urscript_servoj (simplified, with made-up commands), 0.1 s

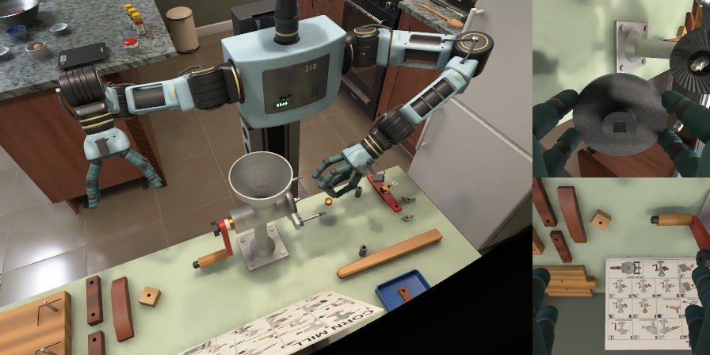R joints 116 122 -73 125 100 -100 -86, 300 -489 292, 50 0 -87, 0 100 0, 112, tips 19 -66 131, 19 66 131, -19 66 131, -19 -66 131. L joints 99 51 -109 127 -67 30 -32, 358 -19 142, -3 -77 -63, -1 -63 77, 65, tips 19 39 130, 19 -42 131, -19 -43 131, -19 40 131. Torso joints 702. Base. Camera 835 -348 832, -62 21 -76, 37 93 -5
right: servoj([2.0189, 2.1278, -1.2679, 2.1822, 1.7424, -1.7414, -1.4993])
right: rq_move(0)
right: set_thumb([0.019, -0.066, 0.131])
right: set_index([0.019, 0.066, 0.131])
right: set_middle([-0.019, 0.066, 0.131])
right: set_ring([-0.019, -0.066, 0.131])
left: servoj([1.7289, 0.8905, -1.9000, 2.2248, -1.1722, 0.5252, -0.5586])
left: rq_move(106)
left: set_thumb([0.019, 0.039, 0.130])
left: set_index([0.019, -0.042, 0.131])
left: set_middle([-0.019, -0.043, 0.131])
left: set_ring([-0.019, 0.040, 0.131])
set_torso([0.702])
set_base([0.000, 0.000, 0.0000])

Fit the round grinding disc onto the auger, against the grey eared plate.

right: servoj([2.0182, 2.1278, -1.2682, 2.1832, 1.7406, -1.7409, -1.4987])
left: servoj([1.0934, 0.9471, -1.4521, 2.0967, -0.6735, 0.4369, -1.3285])
left: rq_move(140)
left: set_thumb([0.018, 0.025, 0.129])
left: set_index([0.019, -0.020, 0.128])
left: set_middle([-0.019, -0.018, 0.128])
left: set_ring([-0.019, 0.018, 0.128])
set_base([0.000, 0.000, 0.0001])
